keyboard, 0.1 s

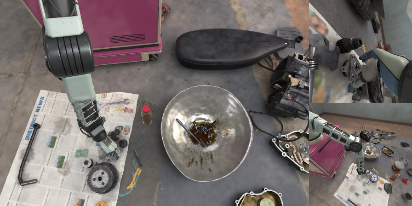R -222 1050 127, -18 90 -40, 89 -2 -46, 75, tips 12 -4 105, 20 83 105, 6 84 105, -8 34 55, -18 33 50. Camera 1091, 0 94 35, 100 0 0

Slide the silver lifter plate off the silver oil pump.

> f5 z2
